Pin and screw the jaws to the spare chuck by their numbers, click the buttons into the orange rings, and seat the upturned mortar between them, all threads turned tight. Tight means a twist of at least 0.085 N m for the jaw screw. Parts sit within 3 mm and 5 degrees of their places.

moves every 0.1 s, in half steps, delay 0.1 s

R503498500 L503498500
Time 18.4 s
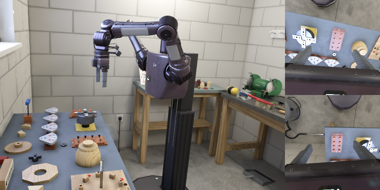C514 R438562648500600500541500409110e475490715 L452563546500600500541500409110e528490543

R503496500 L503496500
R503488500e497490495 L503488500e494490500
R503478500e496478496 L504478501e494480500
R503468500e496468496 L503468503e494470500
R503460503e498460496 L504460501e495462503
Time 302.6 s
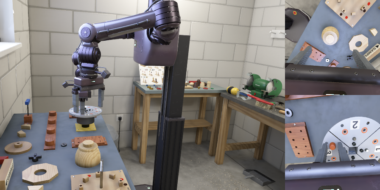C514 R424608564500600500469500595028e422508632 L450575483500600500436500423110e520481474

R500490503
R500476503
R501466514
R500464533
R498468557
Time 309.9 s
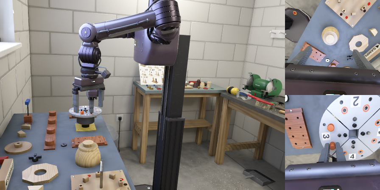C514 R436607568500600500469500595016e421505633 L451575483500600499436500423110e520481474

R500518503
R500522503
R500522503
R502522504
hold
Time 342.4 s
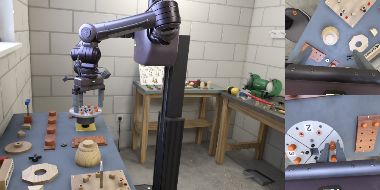C514 R415606592500600500469500595016e418504658 L450575483500600500436500423110e520481474

R503510503
R503514503
R503518503
R503518503
R503520503
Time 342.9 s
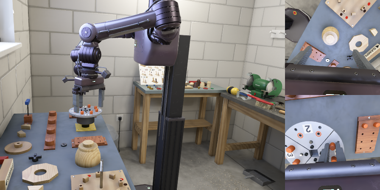C514 R415608592500600500469499595016e418505658 L451575483500600500436500423110e520481474

hold
hold
R503510503
R503504503
R503500503
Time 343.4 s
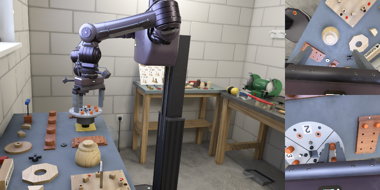C514 R415609592500600500469500595016e418505658 L451576483500600500436500423110e519481474

R503496503
hold
hold
R503496503500500500512
hold
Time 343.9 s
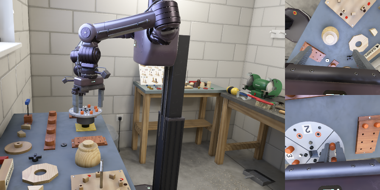C514 R415609592500600501469499595016e418505658 L450575483500600500436500423110e520481474

hold
hold
hold
hold
R500490503
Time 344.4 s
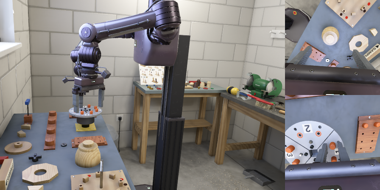C514 R416608592500600501469499595028e418505658 L451575483500600500436500423110e520481474

R500472503e497478503
R495462512
R486466531
R473484554
R459508573
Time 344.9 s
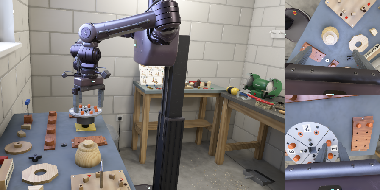C514 R412601598500600501469499595028e418500664 L451575482500600500436500423110e520481474

R454532585
R455552583
R462566570
R471572554499500501500
R482566535
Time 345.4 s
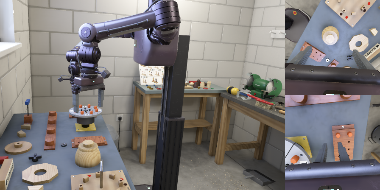C514 R400616617500600500469500595028e421505676 L450575483500600499436500423110e520481474

R491552519
R498532506
hold
hold
hold
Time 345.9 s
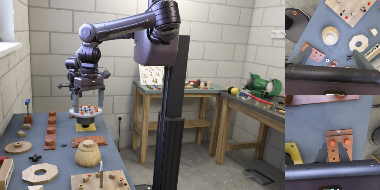C514 R399624620500600500469500595028e421509675 L450575483500600500436500423110e520481474

hold
R500508503
R500518503
R503524503e498510482
R503524503
R501518501
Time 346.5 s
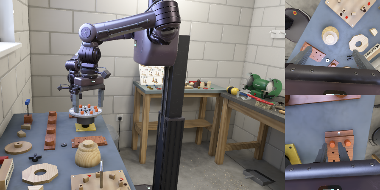C514 R399627620500600500469500595028e421510673 L450575483500600500436500423110e520481474

R501512501
R501504501
hold
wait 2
R501498501500500500472
hold
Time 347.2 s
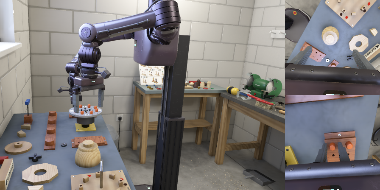C514 R399630620500600500469500595028e421512672 L450575483500600500436500423110e520481474

hold
hold
hold
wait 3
R502490504
R502474504
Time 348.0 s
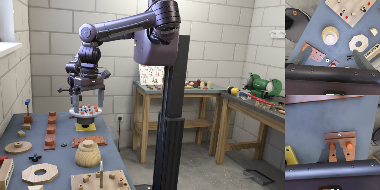C514 R399630620500600500469500595016e421512672 L450575483500600500436500423110e520481474

R503452497
R505432488
R508420475
R516418455
R520424438
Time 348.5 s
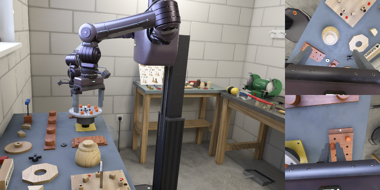C514 R400614615499600500469500595016e420503674 L450575483500600499436500423110e520481474

R524434425
R525448415e486482431
R526462411e488486420
R526480413
R524502422
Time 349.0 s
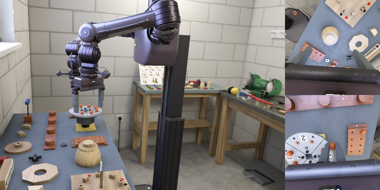C514 R406600595500600500469500595016e418499661 L450575483500600500436500423110e520481474

R518518444
R511528470
R505524491
hold
R502502504
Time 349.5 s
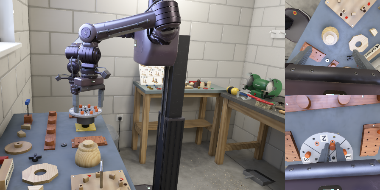C514 R410604581500600500469500595016e418503648 L450576483500600500436500423110e520481474

hold
hold
R501504501
R501510501
R502512504
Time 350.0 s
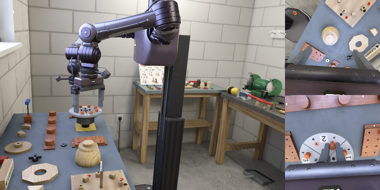C514 R410605581500600500469500595016e418503648 L450575483500600500436500423110e520481474

R502510504
R502510504
R500510503
R500514503
R500516503
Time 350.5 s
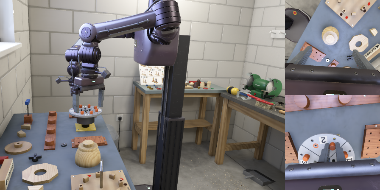C514 R410607581500600500469500595016e418505647 L451575483500600499436500423110e520481474

R500518503
R500516503
hold
hold
R500510503
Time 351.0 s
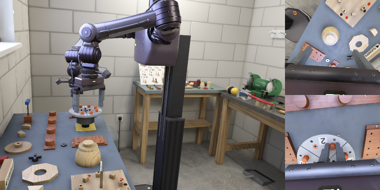C514 R410608581500600500469500595016e419506647 L451575483500600499436500423110e519481474

R500506503
R500500503
R500498503
R500496503
hold
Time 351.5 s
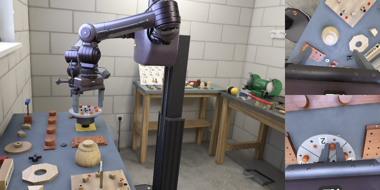C514 R410608581500600500469500595016e419506647 L450576483500600500436500423110e519481474

hold
R501496501500502500512
hold
hold
hold
hold
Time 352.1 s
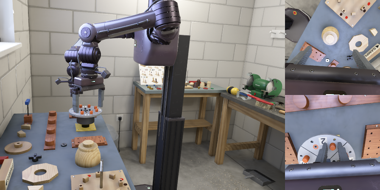C514 R410608581500600500470500595028e419505647 L450575483500600500436500423110e520481474

hold
R502492504
R502476504
R499466513
R496468529
R489478549
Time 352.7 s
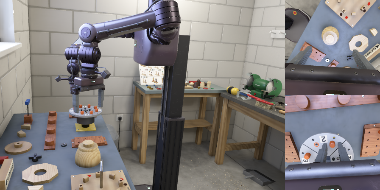C514 R409604582500600500470500595028e418503649 L450575483500600500436500423110e520481474

R482492575
R476504591
R474514595e507494570
R476524593e509494562
R477530589
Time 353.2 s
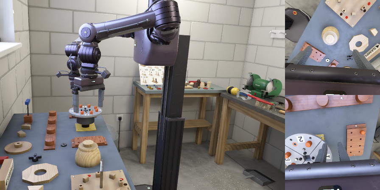C514 R404603602500600500470500595028e418500666 L450575483500600500436500423110e520481474

R478538588
R478546585
R482552575
R486556560
R490550542
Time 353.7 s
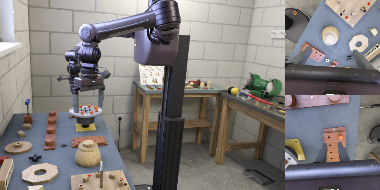C514 R397616626500600500470500595028e423504682 L450575483500600500436500423110e520481474

R495540520
R499526507
hold
hold
hold
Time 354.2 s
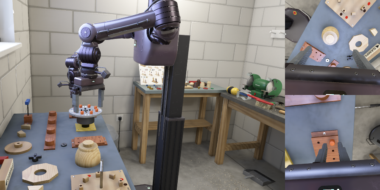C514 R396624630500600500470500595028e423507681 L450575483500600500436500423110e520481474

hold
R501508501
R501518501
R503524503
R501524501
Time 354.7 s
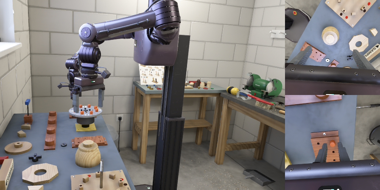C514 R396627630500600500470500595028e423508681 L450575483500600500436500423110e520481474

R501518501
R501510501
R501504501
hold
hold
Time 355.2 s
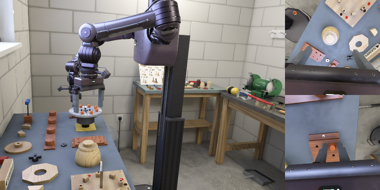C514 R396630630500600500470500595028e423511679 L450575483500600500436500423110e520481474

R503498503500498500472
hold
hold
hold
hold
hold
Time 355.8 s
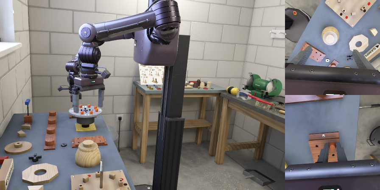C514 R396630630500600500469500595017e423511679 L450575483500600500436500423110e520481474

R501496501
R501482501
R501466501
R504446493
R509432478e496466504
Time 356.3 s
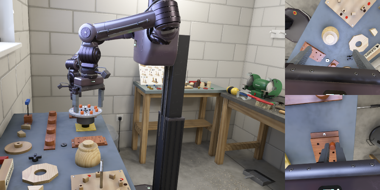C514 R396623629500600500469500595016e423507681 L450575483500600499436500423110e520481474

R514426457e491466489
R519430439e487474472
R523438426e483478456
R525448418e483482447
R528458415e484492437
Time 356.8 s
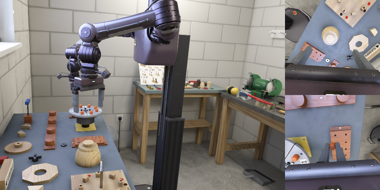C514 R400607614500600500469500595016e421501677 L450575483500600499436500423110e520481474

R529462413e486496431
R530470412e488496423
R530478409
R530484406
R529494408
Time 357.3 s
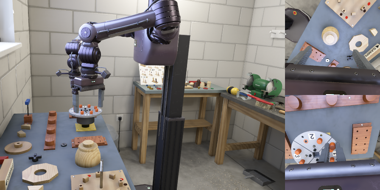C514 R409598586500600501469499595016e417499653 L450575483500600500436500423110e520481474

R526508416
R523520432
R515526459
R507526483
R503516497
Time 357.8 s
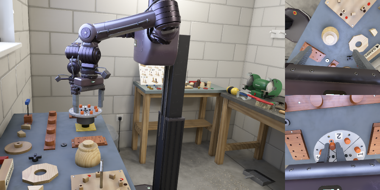C514 R414603570500600501469499595016e420503638 L450576482500600500436500423110e520481474

hold
hold
hold
R501504501
R501510501
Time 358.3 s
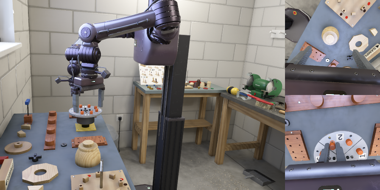C514 R413604570500600500469500595016e420505637 L450575483500600500436500423110e520481474

R503512503
R502510504
R502510504
R500512503
R500514503
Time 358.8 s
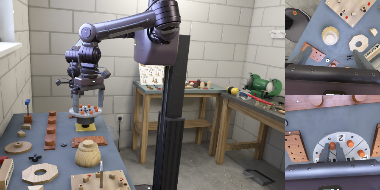C514 R414607570500600500469500595016e421506636 L451575483500600499436500423110e520481474

R500518503
R500520503
R500522503
R500522503
hold
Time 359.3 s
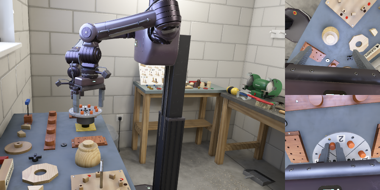C514 R414609570500600501469500595016e421507636 L451575483500600499436500423110e519481474

R500510503
R500504503
R500500503
R500496503
hold
hold
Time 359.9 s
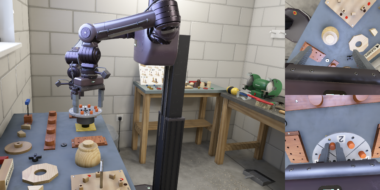C514 R414609570500600501469500595016e421507636 L450576483500600500436500423110e519481474

R500496503499502501512
hold
hold
hold
R503498503
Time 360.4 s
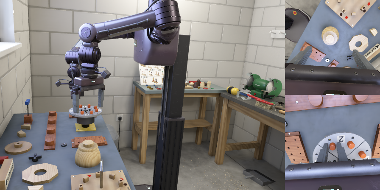C514 R413608570500600500470500595028e421507636 L450575483500600500436500423110e520481474

hold
R503490503
R503472503
R502460504
R502458504
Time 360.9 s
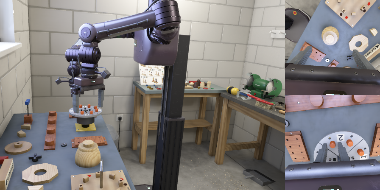C514 R414603570500600500470500595028e420504638 L450575483500600500436500423110e520481474

R502470504
R501486501
hold
hold
hold
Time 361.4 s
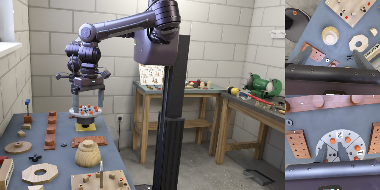C514 R414599570500600500470500595028e420502638 L450575483500600500436500423110e520481474

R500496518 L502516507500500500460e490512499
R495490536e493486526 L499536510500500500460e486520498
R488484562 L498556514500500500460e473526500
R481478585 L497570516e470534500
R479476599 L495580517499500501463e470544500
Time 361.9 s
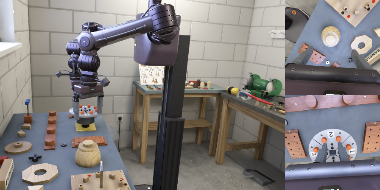C514 R411597579500600500470500595028e418500645 L450585484500600500436500423096e517485474

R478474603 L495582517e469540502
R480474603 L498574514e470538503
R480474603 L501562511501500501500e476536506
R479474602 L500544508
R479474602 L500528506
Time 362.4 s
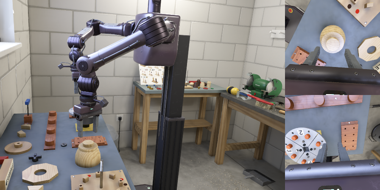C514 R404589610500600500470500595028e420493677 L449607488500600500436500423066e510496474

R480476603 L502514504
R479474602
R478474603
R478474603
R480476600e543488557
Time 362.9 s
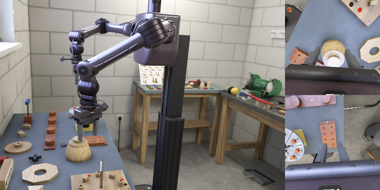C514 R398583635500600500470500595028e429490695 L449609488500600500436500423066e509497475

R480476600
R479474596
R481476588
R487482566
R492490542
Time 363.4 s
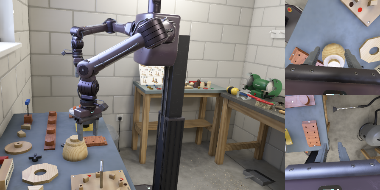C514 R392576662500600500470500595028e444489712 L449608488500600500436500423066e509497475

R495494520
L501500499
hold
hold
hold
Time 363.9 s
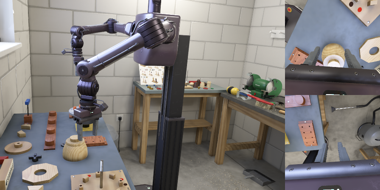C514 R392576664500600500470500595028e445489713 L448608488500600500436500423066e509497475

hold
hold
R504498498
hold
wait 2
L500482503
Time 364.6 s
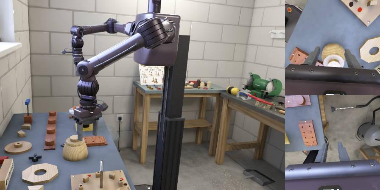C514 R392576664500600500470500595028e445489713 L448608488500600500436500423066e509497475

L495464506
L480458514
L466462523
L455480530
L449502533
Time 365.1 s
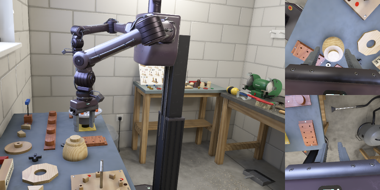C514 R392576664500600500470500595028e445489713 L443600492500600500436500423066e507495475

R501500501 L455522530
L467534522e445510523
L484534512e460512518
L496528504
L503516500
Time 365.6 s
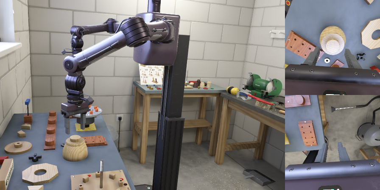C514 R392576664500600500470500595028e445489713 L433607498500600500436500423066e494497480

hold
L501498499
hold
hold
hold
hold
